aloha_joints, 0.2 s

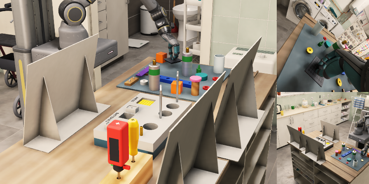R joints -49 45 7 96 -57 52 127, 408 308 57, 0 0 -100, 86 -51 0, 12, tips 13 26 104, 18 51 106, 3 51 106. Torso joints 582. Base. Camera 1144 -1468 689, -43 82 -39, 89 46 -1
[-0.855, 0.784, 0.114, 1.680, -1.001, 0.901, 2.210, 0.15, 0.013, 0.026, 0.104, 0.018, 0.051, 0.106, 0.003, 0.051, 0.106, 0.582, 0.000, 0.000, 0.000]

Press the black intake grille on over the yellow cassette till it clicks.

[-0.791, 0.608, 0.110, 1.791, -0.909, 0.969, 2.181, 0.00, 0.014, 0.039, 0.101, 0.018, 0.044, 0.103, 0.003, 0.045, 0.104, 0.582, 0.000, 0.000, 0.000]
